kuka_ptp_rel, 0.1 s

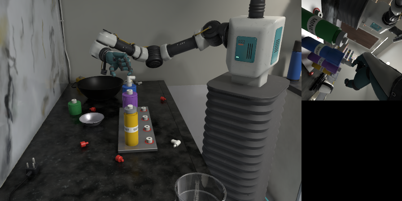R joints 36 58 79 133 -99 -146, 496 -352 220, 68 69 -25, -72 70 -2, 29, tips 15 16 124, 13 77 125, 6 43 74, -10 40 66, -21 40 59. Torso joints 323. Base. Camera 1182 375 503, -71 -59 -37, -64 77 0

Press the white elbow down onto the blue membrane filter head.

PTP_REL {A1 -0.23, A2 -0.41, A3 -0.65, A4 -0.46, A5 -0.31, A6 -0.75}
GRIP(28.6)
